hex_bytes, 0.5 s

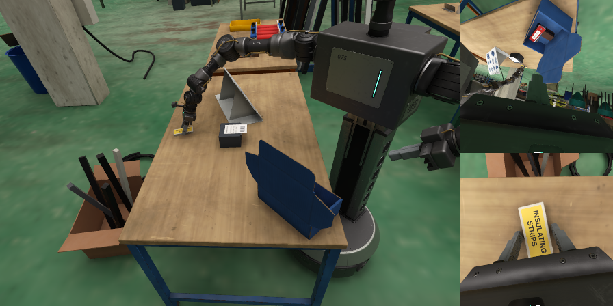R -337 835 1203, -42 91 -8, -18 0 98, 60. L 387 477 504, -59 65 48, -59 7 -81, 0. Base. Camera 1633, -6 65 76, 100 9 0

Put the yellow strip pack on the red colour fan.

7FA7F5803800800800855800800800800800800FFF800800800
